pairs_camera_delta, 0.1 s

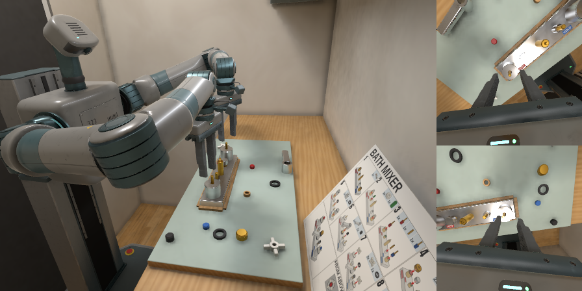R -32 72 807, 6 91 42, -49 39 -78, 41. L 36 -40 1041, 5 91 42, -71 33 -62, 55. Base. Camera 556, -5 -91 -42

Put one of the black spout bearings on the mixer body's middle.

R: position x=-36 y=+30 z=-43 rotation rx=+0.0 ry=-0.1 rz=+0.2 | L: position x=+37 y=+14 z=-37 rotation rx=-0.6 ry=-10.0 rz=-4.6
